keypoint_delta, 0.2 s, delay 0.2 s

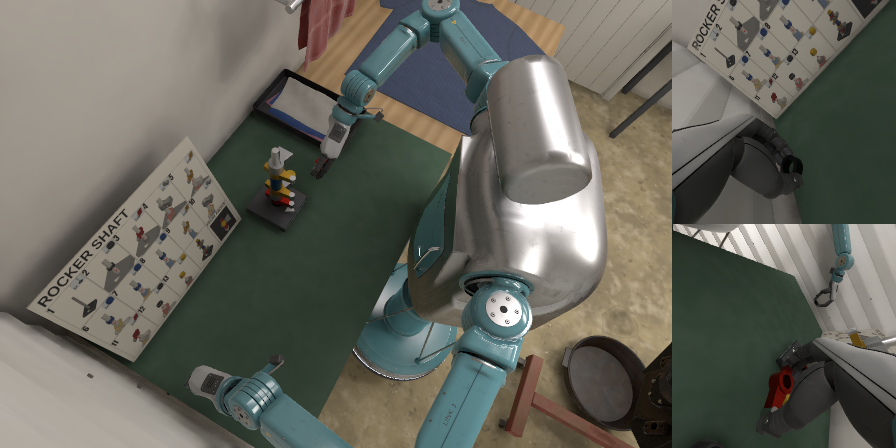R 73 944 645, -24 97 9, -34 0 -94, 75, tips 14 3 125, 21 95 126, 4 90 126. L -149 946 59, -5 99 -12, 93 0 -37, 24, tips 16 -26 124, 21 -66 125, 4 -64 125. Base. Camera 1012, 10 90 43, 99 -11 0

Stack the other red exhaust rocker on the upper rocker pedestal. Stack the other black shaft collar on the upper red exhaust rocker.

R515451478520499491494499537t502515500i499486501m500498500 L516452568477500504512500505t501484496i500511497m501505498 B500500500
